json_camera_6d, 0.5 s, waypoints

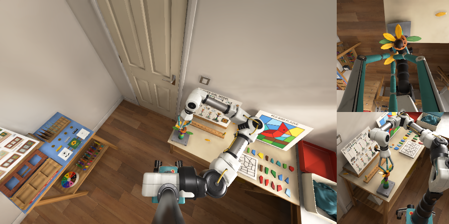R 97 115 871, -16 60 78, 56 71 -43, 15, tips 0 -16 199, 6 4 196, -15 10 199. Base. Camera 1156, 0 -49 -87
{"arm": {"position": [0.097, 0.115, 0.871], "rotation": [0.816, -0.367, 0.447, 0.556, 0.712, -0.430], "gripper": 0.015, "thumb": [0.000, -0.016, 0.199], "index": [0.006, 0.004, 0.196], "middle": [-0.015, 0.010, 0.199]}, "base": [0.000, 0.000, 0.000]}

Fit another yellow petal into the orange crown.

{"arm": {"position": [0.082, 0.137, 0.892], "rotation": [0.618, -0.592, 0.517, 0.773, 0.577, -0.264], "gripper": 0.000, "thumb": [0.000, -0.010, 0.197], "index": [0.006, 0.004, 0.196], "middle": [-0.008, 0.001, 0.196]}, "base": [0.000, 0.000, 0.000]}
